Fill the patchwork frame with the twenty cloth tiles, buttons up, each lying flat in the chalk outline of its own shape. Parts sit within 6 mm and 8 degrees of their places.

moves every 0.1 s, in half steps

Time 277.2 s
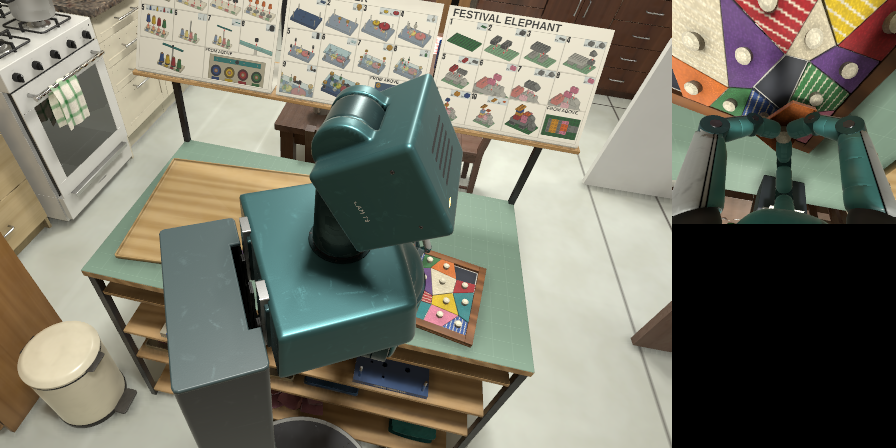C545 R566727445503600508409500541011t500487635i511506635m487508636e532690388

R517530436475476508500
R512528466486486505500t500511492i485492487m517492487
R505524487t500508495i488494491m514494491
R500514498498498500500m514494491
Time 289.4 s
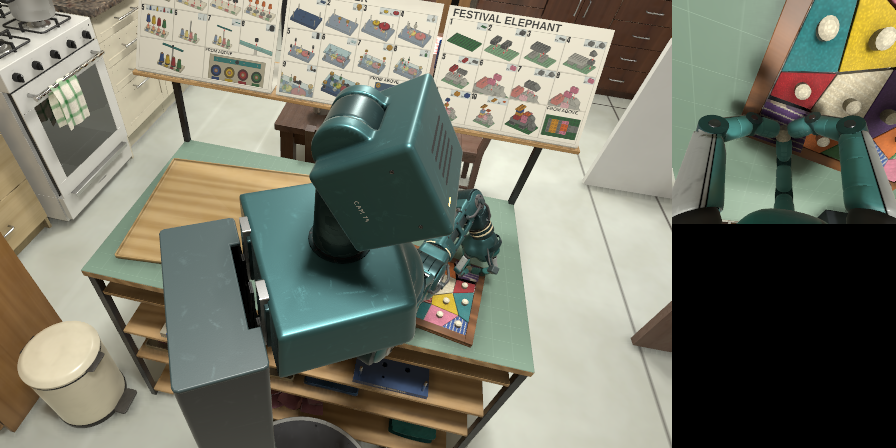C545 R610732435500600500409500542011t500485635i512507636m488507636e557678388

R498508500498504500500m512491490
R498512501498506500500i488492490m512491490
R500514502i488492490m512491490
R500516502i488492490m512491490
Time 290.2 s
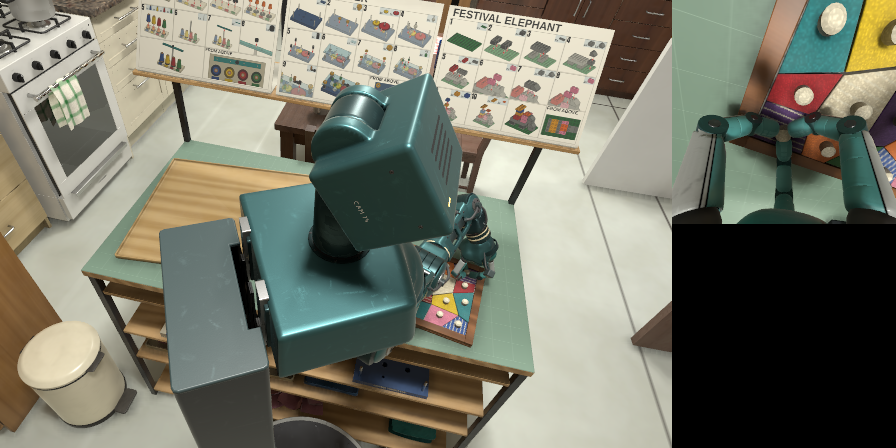C545 R609737435500600499410500544012t500485636i512507636m488507636e557677389

hold
R500502500t500498500i501501500m499501500
Rt500498500i502501500m498501500
Rt500496499i503502499m497502500
Rm497502500
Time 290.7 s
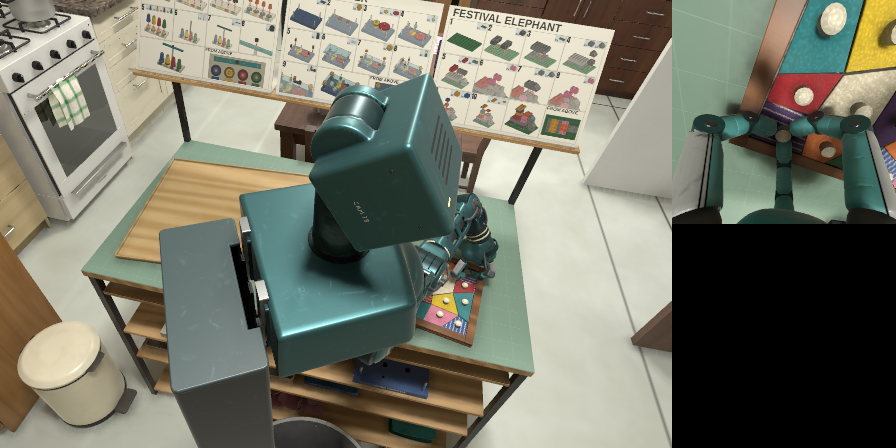C545 R609737435500600499410500544018t500481635i515509635m486508636e557677389

Ri502501500
Rt500501500m497502501
R500498500
R500486500
R500472500t500497501i503502501m496502501
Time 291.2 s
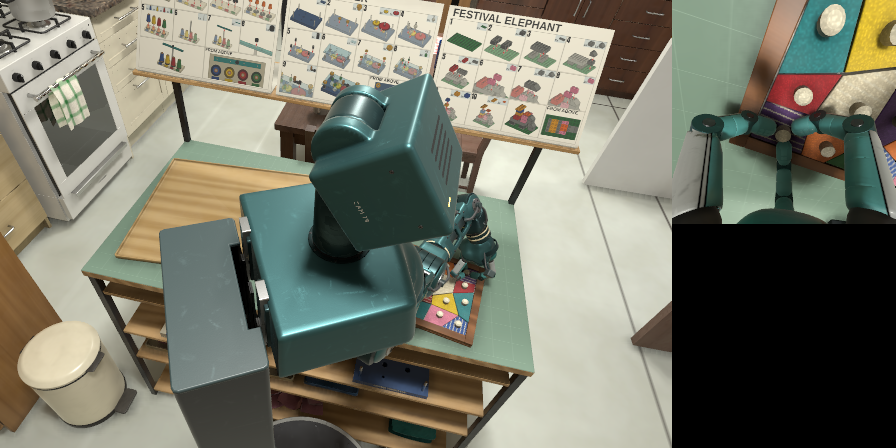C545 R609737435500600499410500544021t500481635i516509636m483510636e557677389

R500458500
R499452498m498501500
R490446483t500493500i507504500m495503500
R477442466t500488502i511506502m490506502
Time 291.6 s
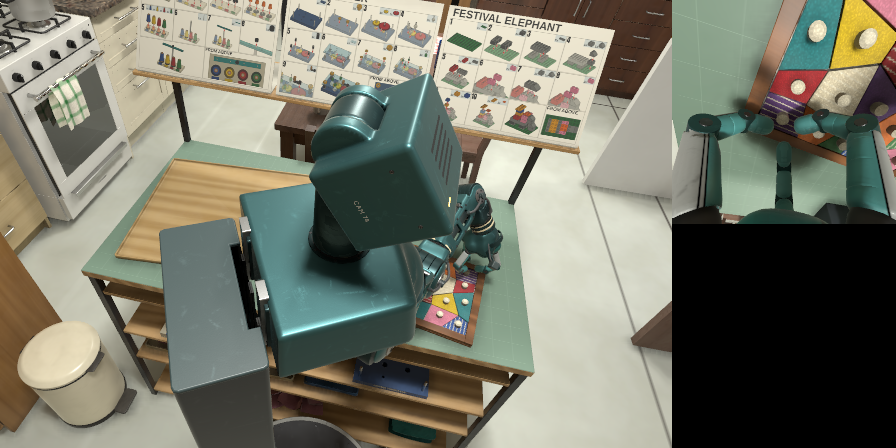C545 R609727434500600500410500544029t500477636i520511636m480512636e556678388

R462426444t500486508i515508510m486508510
R457414432500500498500t500484515i512507513m488507513
R470418443501496494500
R490434465502492490500i505503506m495503506
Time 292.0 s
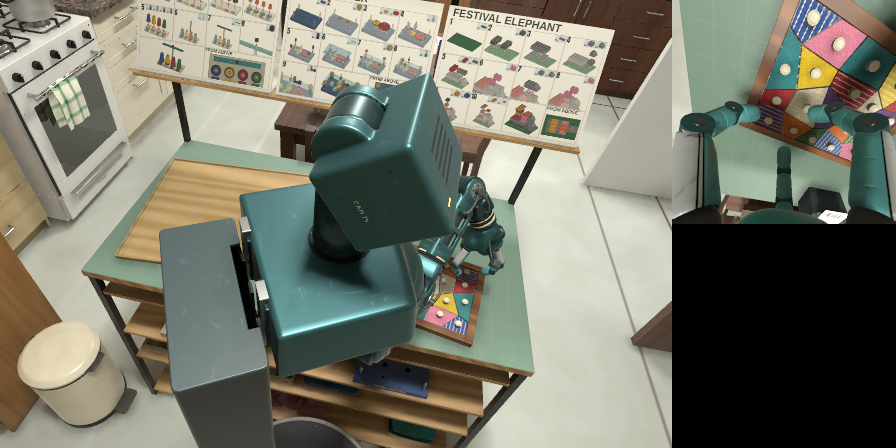C545 R602711423503600501410502543065t500459649i535520648m465520648e553687382

R504462484502494492500t500496503
R503488495t500499500i502501502
Rt500500499
hold
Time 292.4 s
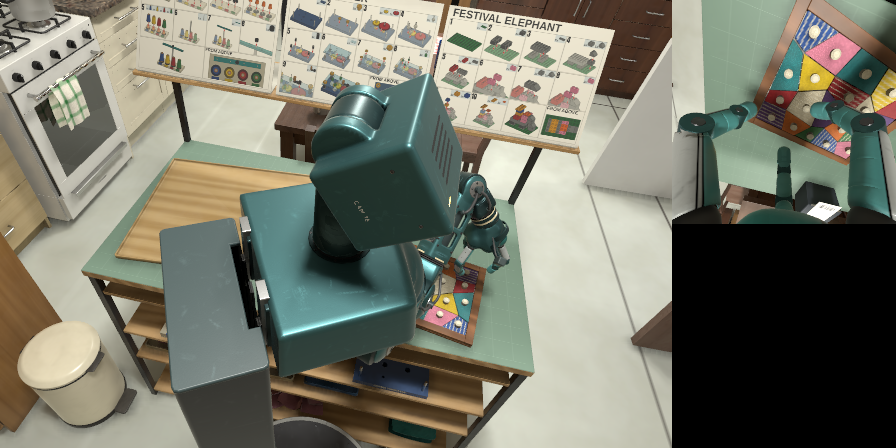C545 R602706421506600502409505541071t500456652i538522651m462522651e552687382

hold
hold
hold
hold
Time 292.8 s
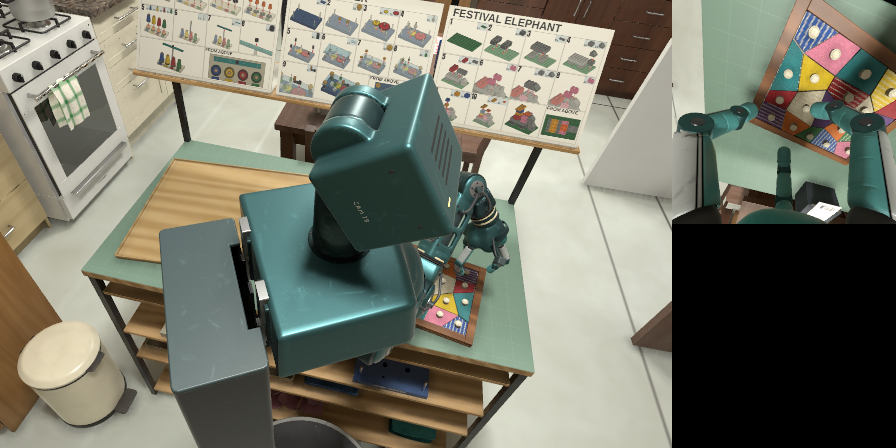C545 R602706421506600502409505541070t500457651i538522651m462522651e552687382

hold
hold
hold
hold
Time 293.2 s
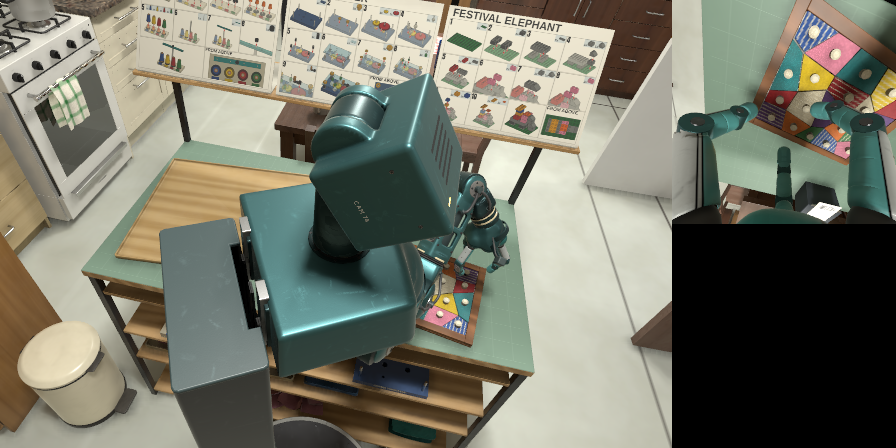C545 R602706421506600502409505541070t500457651i538522651m462522651e552687382

done
